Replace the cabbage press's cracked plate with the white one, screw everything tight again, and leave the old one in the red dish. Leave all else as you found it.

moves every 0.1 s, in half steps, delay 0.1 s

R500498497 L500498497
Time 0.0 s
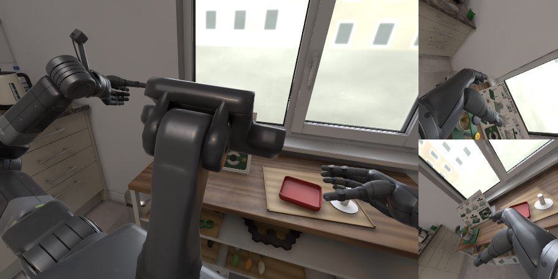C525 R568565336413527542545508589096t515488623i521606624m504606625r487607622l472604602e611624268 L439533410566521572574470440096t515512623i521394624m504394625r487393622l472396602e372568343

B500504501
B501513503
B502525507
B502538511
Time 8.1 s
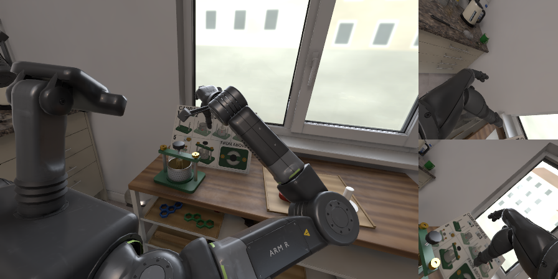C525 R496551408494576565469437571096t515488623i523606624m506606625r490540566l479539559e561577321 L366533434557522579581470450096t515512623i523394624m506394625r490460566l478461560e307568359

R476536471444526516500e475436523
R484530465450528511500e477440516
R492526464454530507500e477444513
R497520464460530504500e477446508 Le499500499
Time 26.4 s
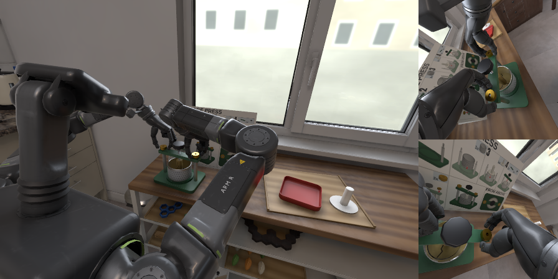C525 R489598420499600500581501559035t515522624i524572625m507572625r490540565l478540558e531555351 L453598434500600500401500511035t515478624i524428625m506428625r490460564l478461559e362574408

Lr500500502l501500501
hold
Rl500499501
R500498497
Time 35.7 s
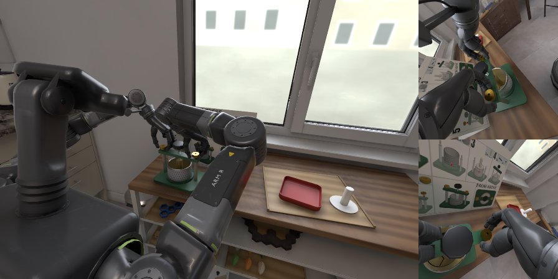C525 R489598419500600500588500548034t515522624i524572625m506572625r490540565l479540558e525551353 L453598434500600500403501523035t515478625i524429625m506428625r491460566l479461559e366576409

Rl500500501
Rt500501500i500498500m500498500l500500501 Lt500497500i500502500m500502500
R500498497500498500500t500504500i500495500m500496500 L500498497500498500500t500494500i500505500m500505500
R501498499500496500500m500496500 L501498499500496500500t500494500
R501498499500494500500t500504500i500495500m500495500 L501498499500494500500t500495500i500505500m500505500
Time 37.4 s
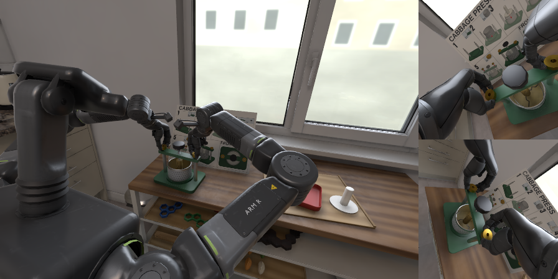C525 R489598419501600500450501587020t516529624i524563625m506565625r491540559l479540554e548567339 L453598434501600500479500402021t514471624i524435625m506436624r490459558l478459552e368560406

R500498500500426503500t498506498i499498499m500497499l500501498 L501496499500426503500e571462489
R500498500501464501500r500501499 L501496499501462501500t504486496i499506498m500505498r499499499
R500498500500490500500r500502499l500501499 Lr499499499
Rt498513497i499495499m500494498 Lt504487497m500504499r500498499
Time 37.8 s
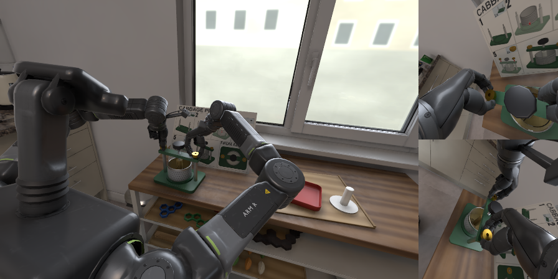C525 R489598419500600500414500551022t516528624i524564625m506566625r490541557l478541551e545574344 L453598434500600501530501405022t514472624i524435625m506435625r490458557l478459551e381553405

Rt499521493i499490497m499490496r500501500l500500501 Lt504486496i499507498m500504498
R500496500500504500500t500516495i499493498m499492497l500500501 L501496499499504501500t503490498i499505499m500503499r500499500
R500496500500514500500t500503499i500499499m500499499l501500500 L501498499499514501500t501498500i500501500m500501500r500501500
R500496500500534500500t500498500i500502500m501501500r500499500l500500499 L501496499497532500500t500501500i500499500m500499500
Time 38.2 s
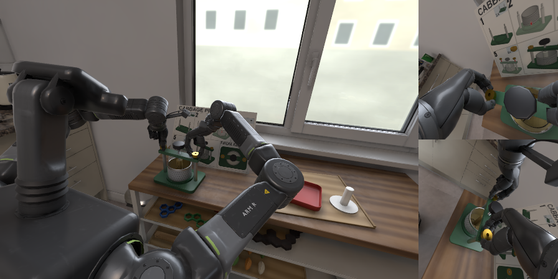C525 R489598419500600500413500550021t516529624i524564625m506565625r490542556l478542552e545574344 L453598434500600501530501405021t514472624i524435625m506435625r490457556l478459551e381553405

R500498500500564500500t500498500i500502500m501502500 L501498499497564500500t500501500i500498500m500498500
R500498497500590500500t500498500i500503500m500502500 L499498499500590500500t500501500i500498500m500498500e423524502
R499496496500602500500t500497500i499502500m500503500 L497498497500602500500t500502500i500497500m500498500
R497496497500604500500t500497500i499503500m500503500 L497496497500604500500t500505500i500496500m500496500r500501502l500501501
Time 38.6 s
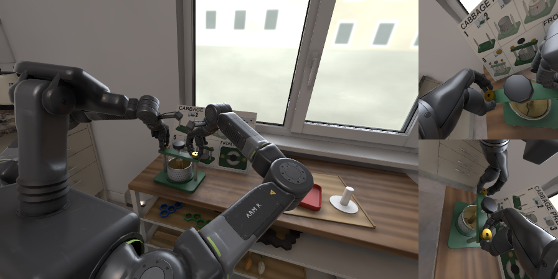C525 R489598420500600500440500580026t516526624i524567625m507568625r490542556l478542551e548570340 L454598434500600500490500400026t514474625i524433625m506433625r490458556l478459551e372556405

R497496500500606500500 L499498499499604499500t500505499m500496500r500503503l501503503e436544499
R497498500500604500500i500502500m500502500r500500501l501500501 L497500500499604499500t501503499r500501506l501502505
R499498499500604500500t500499500r500499502l501498503 L497498500499604499500t501500500r500501504
R499498499500606500500i501501500r500499506l501498506e436460545 L499498499499606499500r500500503l500500502
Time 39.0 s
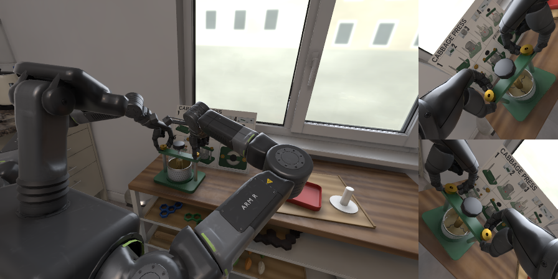C525 R489598419500600500509500600032t516523624i523570625m507571625r490541557l478542551e545561341 L453598434499600500427499432035t514479624i524429625m506429625r490460560l479461554e359564405

R500498497500608500500l500499504 L500498500499608499500r500500502l500500502e525556518
R499498499499612499500i500501500l500500502e413464556 L501498499500610500500r500500502
R500502497497594500500r500500502l500500502e417468543 L500502497500592500500r500500502l500500502
R497494497499554499500r500500502 L502494496500554497500r500500502
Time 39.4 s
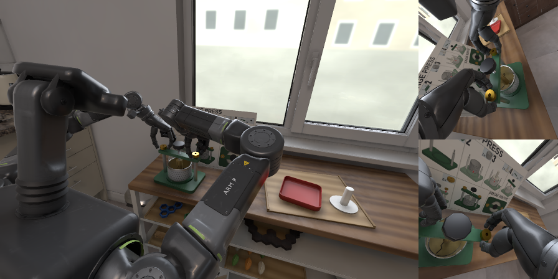C525 R489598419499600500574500567034t516523624i524571625m507572625r490540562l478540556e531554350 L453598434499600500400499500034t515478624i524429625m506429625r490460563l479461557e362574408

R499496493r500500502 Lr500500502l500500502
R500496494t499499500r500500502l500500502
Rr500500502
Rt499501500i500499500m500498500l501499501 Lt500498500i500502500m500502500
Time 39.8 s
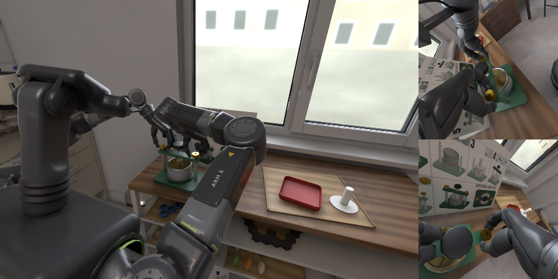C525 R489598419500600500588500547034t516523624i523572625m507572625r490540565l478540558e524550353 L453598434501600500403501524034t515478624i524429625m506429625r490460566l478461559e366575409

R501500499500498500500t500504500i500496500m500495500 Lt500495500i500504500m500505500
R500498497500496500500 L501498499500496500500t500495500i500504500
R500498497500494500500i500496500m500495500 L500496497501494501500t500495500i500504500m500505500
R500496497500490500500t500503500i500496500 L500496497501490501500t500496499i500501500m500501500
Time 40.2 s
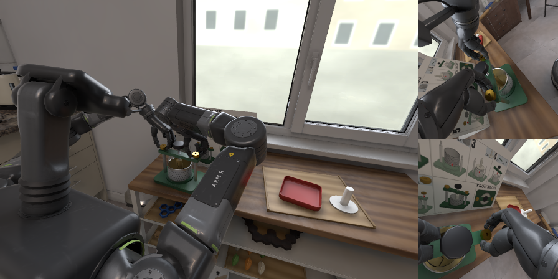C525 R489598419500600500587500549028t515525624i523568625m507567625r490540566l479539559e525551352 L453598434500600500403500523027t515475625i524432625m506433625r490460566l478461560e366575409

R500498497500458500500m499500500e532500479 L500496497500458500500t502482495i499507498m500507497r500499498l501499498
R500498497501420501500i500501500m500501500 L501498499500420500500t503470489i498513496m500514494r500500497
R502496496501398501500t501513497i499493498m500492497r500500499 L502496496501398499500t504468487i498515495m499515493l501500497
R502500496500394500500t503533487i498483494m499481492r500500497l500501498e577534451 L502496496501394499500t504467486i497517494m499518492r500500497l500500498
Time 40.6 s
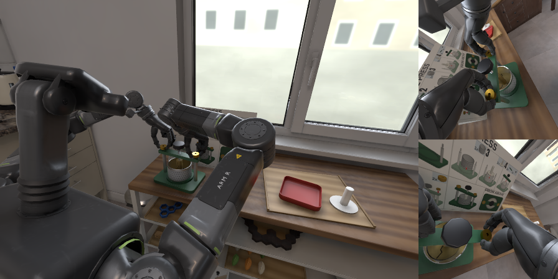C525 R489598420500600500570500571025t515527624i524566625m506567626r490540566l479539559e531551348 L453598434499600500400499494021t515471624i524434625m506434625r490460564l479460558e361573407

R501500499500394500500t505545475i497475490m499474487l501500497 L503496497500394500500r500500497l500500498
R501498499499392501500t504541479i497479492m499477489r500500497l501500497 L503496497500392500500t504471488i498515495m500516493r500500497l501500498
R504498499500394503500t503536482i497481493m502480490r500500497l501500498 L501496499500392500500t503476491i498512496m500513495r500500497l501499498
R504498499501394501500t500532486i497484495m504483493r500500497l500500498 L501496499500392500500t502479493i499510497m500511496l500499498
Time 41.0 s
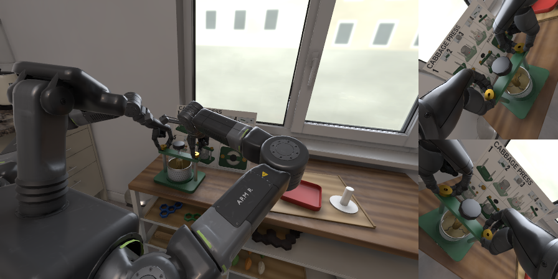C525 R489598419501600499503501600017t518531623i524564624m501563625r490540563l479539557e545559340 L453598434499600500431500428020t515470624i524435625m506435625r490460561l479460555e359565405

R501498499501396501500t498525490i498487496m501486494r500500497l500500498 L501496499500396500500t502481494i498509498m500510497r500499497l500500498e576460503
R500498500501396501500t496518494i498491497m501490496r500500497l500500498 L501496499500398500500t502483495i499508498l500500498
R500500500500398503500t495511496i499494498m501493497l500501498e477556543 L500496500500398500500t503485496i499506498m500508497l500499498e592466497
R500500500500426503500t495507498i499496499m501495498r500501498l500501498 L499496499501424501500t503487496i499505498m500507497r499499499
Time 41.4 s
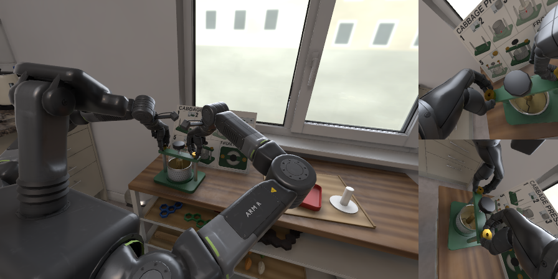C525 R489598419501600500435500576019t518530624i524564625m505564625r491540559l479539554e548570340 L453598434501600500497500400021t514471624i524435625m506435625r491459557l479460553e373558406

R499500499499464501500t495506499i499498500m501496499 L500496497500462503500t503487497i499504499
R499498499500490500500t496508498r499501499l500501499 L499496499499490501500r499499499l500499499
Rt497514496i499495498m500493497r499501499 Lt503482495i499507499m500509497r500498499
Ri499495498l500501499 Li499507498
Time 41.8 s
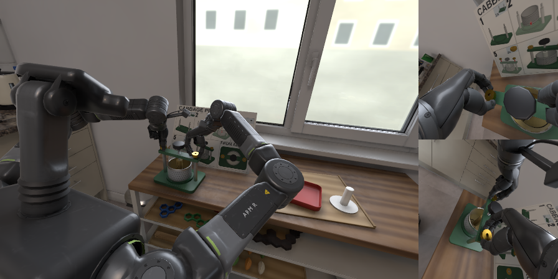C525 R489597419500600500413500550022t515528624i524564625m507565626r490541557l479540552e545574345 L453598434500600500531500405022t514472624i524435625m506434625r490458556l478458551e382555405

R500500500499504499500t499509498i499497499m500495498 L500498497500504500500t502488497i499505499m500506498
R500500500499514499500t500502500i500499500m500499500l500499500 L500498497500514500500t500497499i500501499m500501499r500501500e489494500
R499500499500532500500t500499500i500501500m500501500r500499501 L499498499500532500500t500501500i500499500m500499500
R501500499500564500500t500498500i500502500m500502500 L499498499500562500500t500502500i500498500m500499500
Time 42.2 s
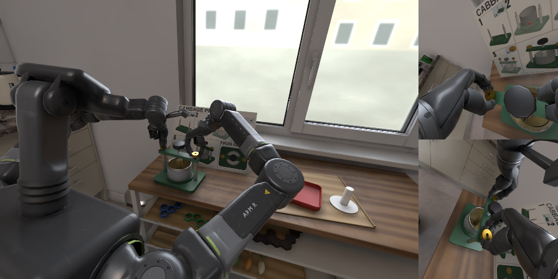C525 R489598419500600500415500553022t515527624i524564625m507566626r490542557l478541551e545574344 L453598434500600500527500404022t514472624i524435625m506434625r490457556l478458551e381554405

R501500499500590500500t500498500i500503500m500502500 L499498499500588500500t500502500i500498500m500498500
R499496499500602500500t500497500i500502500m500502500 L497498497500602500500t499502500i500497500m500497500e416536501
R497496497500604500500t500496500i499505500m500505500r500500502l501500502 L496496498500604500500t499505500i500496500m500495500r500501502l500502502
R497496497500604500500r500500504l501499503 L499498499499604499500t500504500i500496500m500497500r500501503l500501503
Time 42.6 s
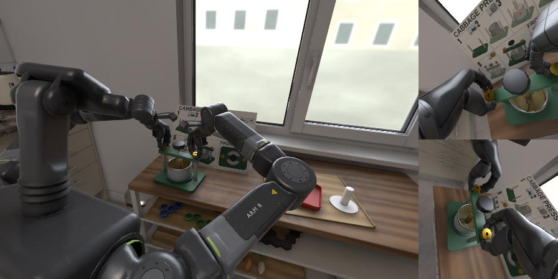C525 R490598419500600500456500590028t515525624i524567625m507568626r490540558l478540552e549569339 L453598434499600500473500404028t515475624i524432625m506432625r490458556l478458551e367559405

R497498497500604500500i500503500r500500503e461450525 L499498499499606499500m500498500r500501507l501502506e453544499
R497498500500604500500m499500499r500501504l500499505 L500500500499606499500r500501506
R499496499500606500500r500501504 L499498499500606497500l500500503
R499498499500606500500e426468552 L499498499499604499500r500500502l500500502
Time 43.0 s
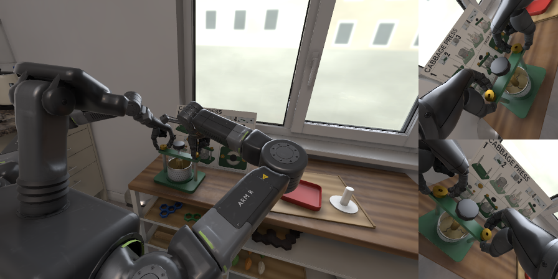C525 R489598419500600500527500596035t515522624i524572625m507572625r490541562l479539556e542559343 L453598434499600500415499447035t515479624i524429625m506428625r490460562l479460556e358567405

R500498497499608499500r500500502l501500502e416464553 L500498500500606500500r500500502
R499496496499594499500e418462540 L501496499500594497500r500500502l501501502
R499496496499556499500r500499501l500500501 L502498496500556497500r500500502l500500501
Rr500499501 Ll500500501
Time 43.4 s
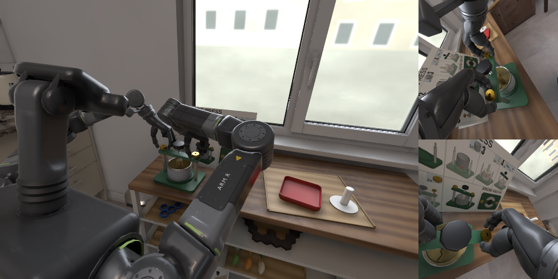C525 R489598420500600500584500555035t515522624i524572625m506572625r490541565l479539559e527552352 L453598434500600500401500515035t515479624i524429625m506428625r490460565l479461558e364574408

hold
hold
R500500497500498500500t500501500i500499500m500499500 Lt500498500i500501500m500502500
R500500500500496500500t500504500i500496500m500496500 L500500500500496500500t500495500i500504500m500505500
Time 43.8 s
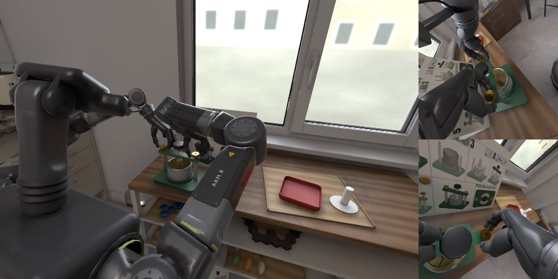C525 R489597419500600500588500547035t515522624i524572625m506572625r490540566l478539560e524550352 L453597434500600500403500523035t515479624i524429625m506428625r490460566l479461559e366574409

R501498499500494500500 L501498499500494500500t500495500m500505500
R500498497500488500500t500504500i500496500m500496500 L500498497501488501500t500495500i500504500m500505500
R500498497500454500500t500504500i500496500m500496500e534500477 L500496497501454501500t500496500i500504500
R500498497500418500500t500501500i500499500m500499500 L500496497500418500500t501488497i499505499m500506498r500500499l500500499
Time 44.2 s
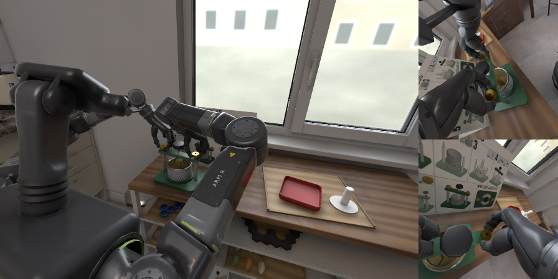C525 R489598420500600500586500552027t515526624i524568625m506568625r490540566l478539560e525551352 L453598434500600500402500519026t515474625i524433625m506433625r490460566l479461559e365574408

R503496494501400501500t502515496i499493498m500494498r500500499l501501499 L502496496500400500500t503473490i498511496m499512494r500500497l500500497
R502498496500396503500t504533487i498485495m500485494r500500497l501500497e576536452 L503496494500398500500t506465484i497517494m499517492l501500497e479460486
R503498497500396500500t506544476i497478491m499478489l501500497 L503496494501396499500t506470487i498514495m499514493r500500497
R501496499501396501500t504540479i497480492m499480490r500500497 L503494497501394499500t506471488i498515495m499515494r500500497l501499498
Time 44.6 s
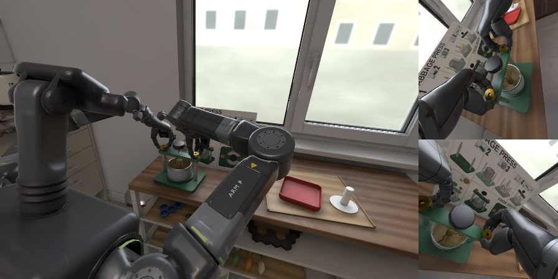C525 R489598419500600499538501593020t516530624i524565625m506566625r490540565l479539558e539554343 L453598434499600499410499457020t513470624i524435625m506436624r490460564l479461557e357568405

R501496499501394501500t502537482i497481493m499480491r500500497l501500497 L503494497500394500500t506475491i498514496m500513495r500500497l501499498e545450499
R501496499500394503500t501532486i497483495m501483493r500500497 L503494497501394501500t505477492i498512497m500511496r500500497l500500498
R501496499500396503500t500527489i497487496m501486495r500500497l500500498e510550507 L503494497501396501500t505480494i498509498m500509497r500500497l500500498
R500496500501398501500t499521492i498490497m501489496r500500497l500500498e493556525 L504496499501398501500t504485495i499507498m500507497l500500498
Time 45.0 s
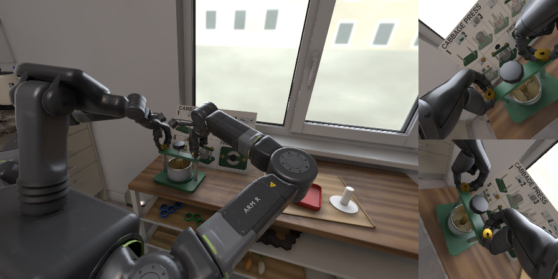C525 R489598419501600500465501594019t517531624i525564625m505565624r490540561l479539555e548564338 L453598434500600499462499407020t514470624i524435625m506436625r490460560l479460554e364559405

R500498500501396501500t498514495i498493498m500492497l500501498 L503496497501396501500t504489497i499505498m500505498r500499498l500499498
R500498500501426501500t497510497i499496499m500494498r500501498l500501498 L501496499501426501500t503491498i499504499m500503499
R499498499499464501500t497507498i499497499m500496498 L501496499501464501500m500504499r499499498l500499499
Rt497510498m500495498r500501499l500501499 L501496499500490500500t505484496i499507499m500507498r499499499
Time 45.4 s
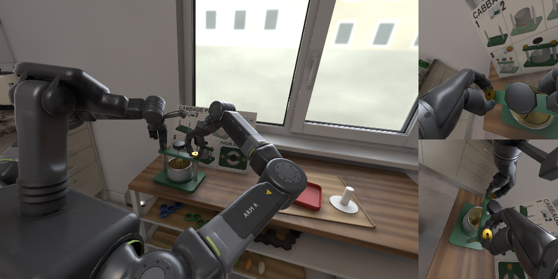C525 R489598419500600500415500553021t516529624i524564625m506565625r490540558l479540552e546574344 L453598434500600500526500404021t513472624i524435625m506436625r491459558l479459552e380553405

Rt498513496i499495498m500493497r499501499 L501496499t505482495i499508498m500508497l500499499
R499498499500500500500t499516495i499494498m500492497l500501499 Lr500498499
Rt499515496r500501499l500501499 L499498499500500500500t505484496
Ri499494499r500502499
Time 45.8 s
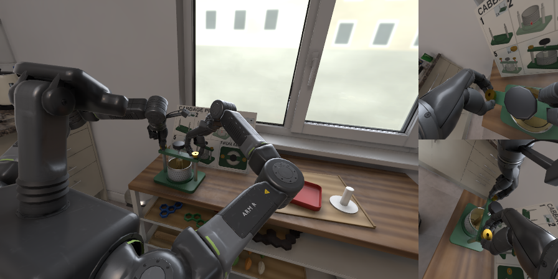C525 R489598419500600500414500550021t515529624i524564625m506566625r490541557l478541551e545574344 L453598434500600500531500405021t513471624i523435625m506436625r490458556l478458551e381553405

hold
L501498499m500507498
L499498499500500500500
R500498500
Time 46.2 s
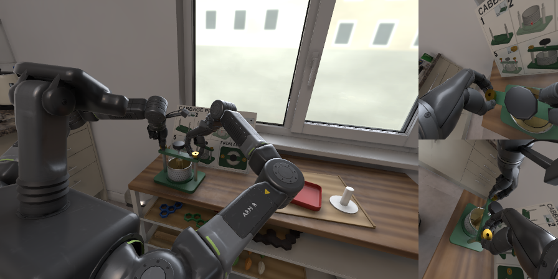C525 R489598419500600500414500550021t515529624i524564625m506566625r490543556l478542551e545574344 L453598434501600501531500405021t514472624i523435625m506437625r490457556l478458551e381553405

hold
hold
R500498500501510499500t498513497i499495499m500493498 L501498499499512501500t502486496i499507498m500505498
R500498500501526499500t499505498i500498499m500497499 L504496499499528501500t501494499i500503499m500502499
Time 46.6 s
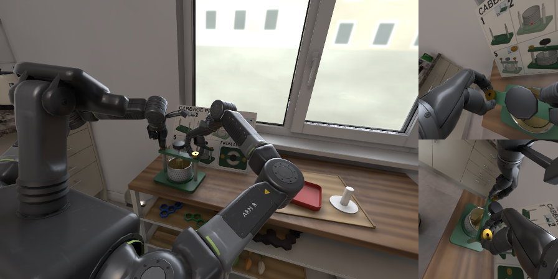C525 R489598419500600500414500551021t515529624i524564625m506566625r490543556l478542551e545574345 L453598434501600501531500405021t515472624i524435625m506437625r490457556l478458551e381553405

R500498500500558500500t500499500i500501500m500501500 L503496500499558501500t500501500i500499500m500499500
R500498500500588500500i500502500 L503496500500586500500t500501500i500499500m500499500e428518501
R501498499500602500500t501499500i500502500m500502500 L500498497500602500500t500502500i500498500m500499500
R499496499500604500500t501499500i500502500m500502500 L499496496501604499500t500501500i500498500m500498500
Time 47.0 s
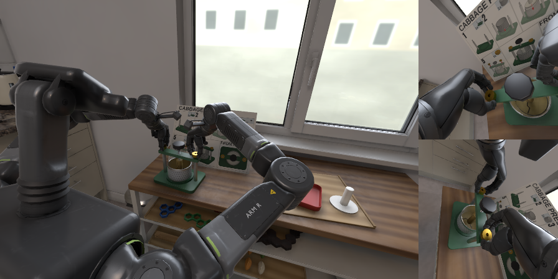C525 R489598420500600500445500583025t515527624i524566625m506567625r490543556l478542551e548571340 L453598434500600500486499401025t515474625i524434625m506435626r490457556l478458551e372556405

R497496497500604500500t501496500i499504500m500505500e480448505 L499498496501604499500t500504500i500496500m500496500
R497496497500604500500t500495500i499505500m500503500r500499502l500499501 L499498499499604499500t500504500i500496500m500493499r500501502l500501501
R499498499501604499500m500502500r500498506l500498505e451450532 L497498500499604499500m500495500r500502506l501502505
R499498499500606500500t500498500r500499504l500499504 L497498500499604499500m500498500r500501504l500502504
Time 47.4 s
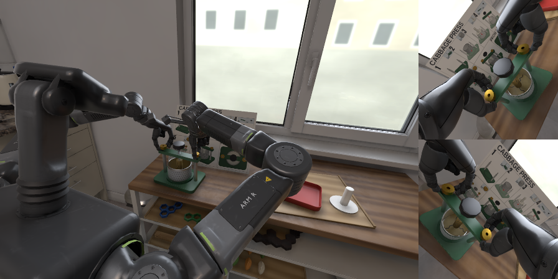C525 R489598419500600500514500599033t515522624i523571625m506571625r490542557l478541551e545561340 L453597434499600500423499436034t515478625i524429625m506429625r490458557l478459552e359564405

R499498499500606500500r500497504l501499506 L500498500501606499500r500503504l500502506e516554515
R499498499500610500500r500498504e414470554 L501500499500610500500r500502504l500501504
R500500497499600499500l501499504e412458543 L501500499499600499500l501500504
R499496496499562499500 L500496497500562497500e541520512
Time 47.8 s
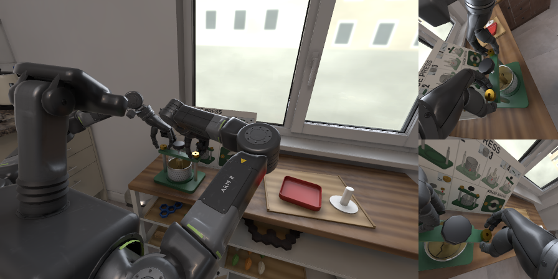C525 R489598420499600501578500562035t515521624i523572625m506571625r490539563l479539558e532553349 L453598434499600500400499506035t515478625i524429625m506428625r490461563l478461558e361573407

Rm501501500r500501501 L500496494r500499501
R500498494r500501501 L500498494501504501500r500499501
R500496497500500500500r500501501 Lr500499501
R500498497
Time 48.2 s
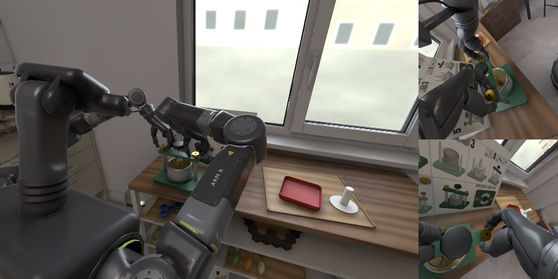C525 R489597419500600500588500548036t515521624i523572625m507572625r490540565l479539560e524549352 L453597434500600500403500524035t515478625i524429625m506428625r490460565l479461560e366576409

Rt500501500i500499500m500499500r500500501 Lt500498500i500501500m500502500
R500498497500498500500t500505500i500495500m500495500 L501498499500498500500t500494500i500505500m500505500
R500498497500496500500 L501498499500496500500m500505500
R501498499500494500500t500504500i500495500m500495500 L500498497500494500500t500495500i500505500m500505500
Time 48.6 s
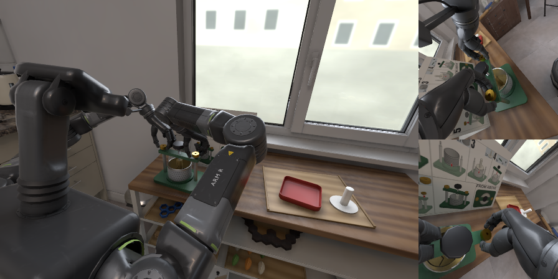C525 R489598419500600500588500548030t515524624i523569625m507569625r490540566l479539560e524549352 L453598434500600500403500523028t515475625i524431625m506431626r490460566l479461560e366576409

R501498499500494500500t500504500i500496500m500496500 L500498497500492500500t500493498i500503499m500504498l500500499
R500498497500466500500t500502500i500499500m500499500e526498481 L500498497500466500500t502478493i499510497m500510496r500500498l500500498
R500498497500428500500t502522493i499489497m499490496r500500498l500500498 L500496497501428501500t504467486i498516495m499516493r500500497l500500497
R502496496500400500500t504538482i498480492m499482491r500500497 L500496497501400501500t504467486i497515495r500500497
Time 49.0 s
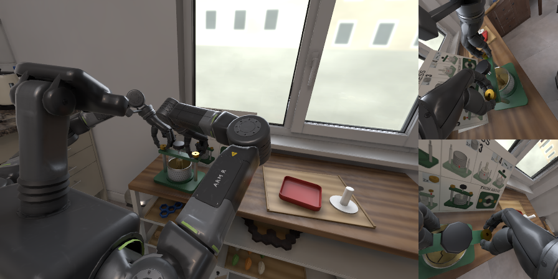C525 R489598420500600500578500562024t515527624i524566626m507566625r490540566l479539560e526549351 L453598434500600500400500506021t515471624i524435625m506434625r490460565l479461558e364575408

R500496497501392501500t504538482i497479492m499481491r500500497l501500497 L502496496500392500500i497517494m499517493r500500497l501499497
R501496499501392501500t503534485i497480493m499482492r500500497e571542453 L503496497499392499500t504471488i497515495m500515494r500500497e493454490
R501496499501394501500t503530487i497483494m500484493r500500497l501501497 L503496497500394500500t503474490i498514496m500513495r500500497l501499498
R500496497500394500500t502525491i497486496m500488496r500500497 L501496499500394500500t503477492i498511497m500510496r500500497l500500498
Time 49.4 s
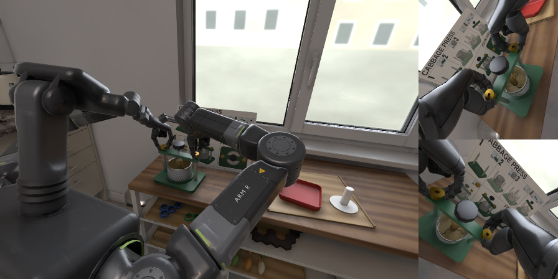C525 R489598419500600500515500599019t516530624i525564625m505564624r490540562l479539556e542555341 L453598434500600499422499437020t515470624i524435625m505435625r490460561l479460555e358569406

R500496497500394500500t501521493i497489497m501490497r500500497l500500498 L501496499500394500500t502481494i498509498m500509497l500500498
R499496499500396500500t500512497i498493498m500494498r500500497l500500498 L501496499500394500500t502486496i498506498m501506498r500499497l500500498
R499496499501394501500t499509497i499494498m501495498l500500498e496568528 L501496499501394501500t502488497i498505499m501505499l500499498e589462502
R499498499501394501500t499507499i499496499m501496499r500501498l500501498e475576550 L500496497501394501500t502490498i499504499m501504499e595454494
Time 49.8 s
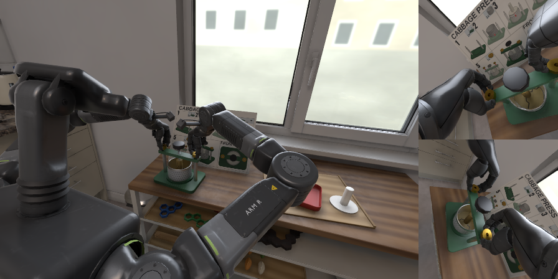C525 R489598419500600500445501584021t516529624i524565625m506565625r491540559l479540553e548566338 L453598434501600500485500401021t514471624i524435625m506435625r491459557l479459552e368561406

R499498499501418501500t499506499m501497499 L500496497500418503500r499499499l500499499e576456488
R499498499500458500500t500509498i499495499m500496499r499501499l500501499 L499496499499458501500
Rt500511497m500496498r499502499l500501499 Lt504490497m500504498r499498499
Rt500510497 Lt504491498
